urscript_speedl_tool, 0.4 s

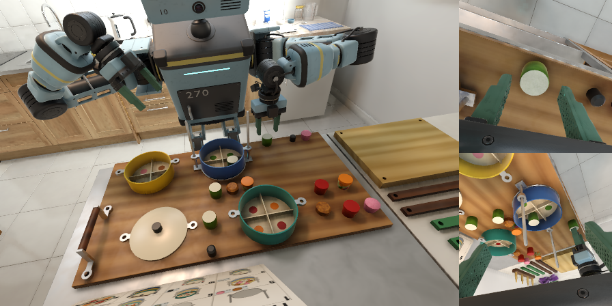R -254 272 586, 51 85 -8, 14 0 99, 110. L 105 470 657, 0 100 0, 97 0 25, 55. Base. Camera 1410, -5 66 75, 100 7 0

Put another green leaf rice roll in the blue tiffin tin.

speedl(in_tool([0.000, 0.000, 0.000, 0.00, 0.00, 0.00]), a=5) # right
rq_move(0) # right
speedl(in_tool([0.000, -0.001, 0.075, -0.01, -0.01, 0.01]), a=5) # left
rq_move(142) # left
set_base([0.000, 0.000, 0.000])
